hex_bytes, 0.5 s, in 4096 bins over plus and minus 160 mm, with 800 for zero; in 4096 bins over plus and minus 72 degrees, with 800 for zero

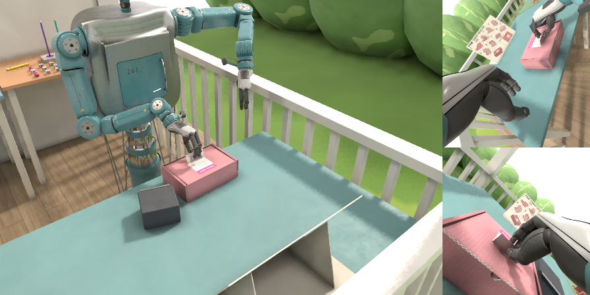R -108 764 1126, 29 89 -35, 60 -46 -65, 9, tips 15 34 123, 21 59 125, 4 59 125. L 77 685 1377, 0 100 0, -5 -1 100, 40, tips 15 -19 124, 21 -75 125, 4 -74 125. Base. Camera 1628, -1 55 84, 100 2 0

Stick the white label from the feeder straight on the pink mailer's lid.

80885186EA0A8148047417FF71D7FA80286980C80B86B80C80080080080080080094D800800800800800800800800800800800800
